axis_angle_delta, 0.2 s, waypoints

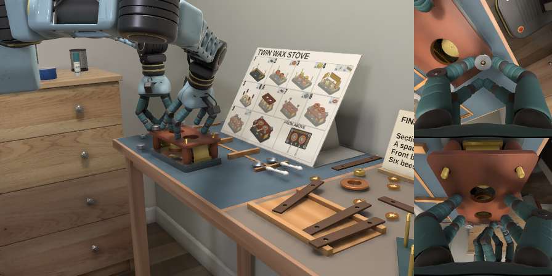R 439 -169 911, -2 46 -89, -100 -5 0, 60, tips 19 -38 131, 19 38 131, -19 37 131, -19 -38 131. L 406 -52 902, 0 0 -100, -81 58 0, 19, tips 19 18 131, 19 -17 131, -19 -5 127, -19 6 127. Base. Camera -62 -1103 1179, 49 83 -27, 85 -52 -3

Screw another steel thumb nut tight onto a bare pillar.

right position: -0.2 0.2 -1.6; rotation: 0.97 0.24 0.08 1.1; gripper: 4.5; thumb: 0.1 0.6 0.1; index: 0.0 -0.8 0.1; middle: 0.0 0.0 0.0; ring: 0.0 0.0 0.0
left position: 0.7 -0.7 -0.2; rotation: 0.00 0.00 -1.00 22.5; gripper: 0.4; thumb: -0.1 -1.7 -0.7; index: 0.0 2.5 -1.1; middle: 0.0 1.2 -0.6; ring: 0.0 -1.2 -0.6
base: 0.0 0.0 0.0
